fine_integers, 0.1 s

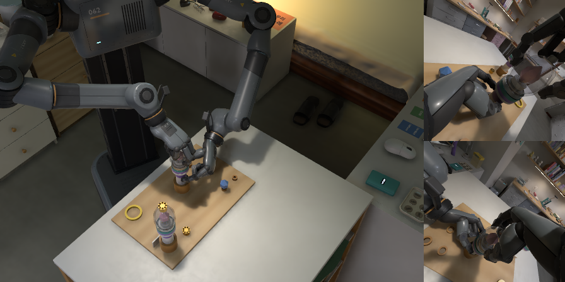R 519 13 175, 1 0 -100, 90 43 1, 49, tips 15 12 124, 26 78 125, 6 77 124, -14 43 56. L 520 21 77, -7 -94 -34, -98 1 19, 13, tips 14 -27 123, 25 -68 124, 6 -45 63, -14 -43 57. Camera 1371 -289 1279, -59 28 -76, 45 89 -1
51913,1310,17511,16743,26462,106,4944,1506,1190,12359,2641,7840,12478,560,7730,12430,-1361,4334,5605,51996,2055,7702,15111,-13332,8487,1316,1427,-2658,12274,2539,-6755,12449,560,-4493,6290,-1357,-4300,5667

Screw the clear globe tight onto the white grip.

52009,1209,17296,15136,27507,49,3479,2506,3790,11959,2552,6459,12288,560,6496,12079,-1342,4344,5607,52138,2042,7596,15233,-13235,8584,0,2627,-6358,10674,2238,-2941,10431,560,-4502,6292,-1348,-4309,5669
